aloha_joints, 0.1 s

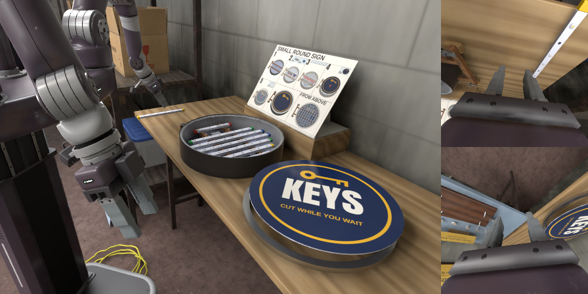R joints 12 3 63 87 45 7 -57, 457 -253 203, 38 1 -93, -1 100 1, 50. L joints 98 35 50 84 -76 -21 25, 85 592 93, 31 30 -90, -71 71 -1, 40. Torso joints 872. Base. Camera 676 -569 530, -23 86 -46, 96 26 2
[1.705, 0.617, 0.866, 1.471, -1.326, -0.371, 0.439, 0.42, 0.214, 0.055, 1.099, 1.524, 0.793, 0.125, -0.992, 0.53, 0.872, 0.000, 0.000, 0.000]

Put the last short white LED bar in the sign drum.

[1.822, 0.796, 0.646, 1.460, -1.564, -0.374, 0.569, 0.42, 0.213, 0.055, 1.098, 1.526, 0.793, 0.123, -0.991, 0.53, 0.872, 0.000, 0.000, 0.000]
